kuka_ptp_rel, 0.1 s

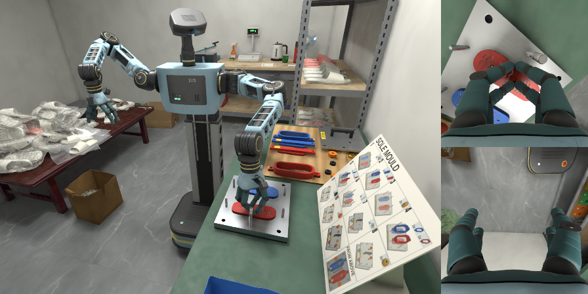R joints 25 132 -21 135 -56 71 112, 302 -361 197, 0 0 -100, 0 100 0, 112, tips 19 -66 131, 19 66 131, -19 66 131, -19 -66 131. L joints 93 48 -106 67 -91 71 -36, 602 383 60, 16 11 -98, 56 -83 0, 1, tips 19 9 131, 19 -8 131, -19 -7 128, -19 8 129. Torso joints 682. Base. Camera 1185 431 603, -85 -22 -48, -23 97 -3

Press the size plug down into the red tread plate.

R: PTP_REL {A1 0.31, A2 0.11, A3 -0.28, A4 0.15, A5 0.01, A6 -0.04, A7 -0.10}
L: PTP_REL {A1 0.33, A2 0.38, A3 0.01, A4 0.73, A5 -0.14, A6 0.26, A7 0.33}
L: GRIP(25.6)
L: SET_thumb({thumb_x 0.0, thumb_y 1.2, thumb_z 0.0})
L: SET_index({index_x 0.0, index_y -1.6, index_z 0.0})
L: SET_middle({middle_x 0.0, middle_y -2.2, middle_z 0.4})
L: SET_ring({ring_x 0.0, ring_y 1.2, ring_z -0.1})
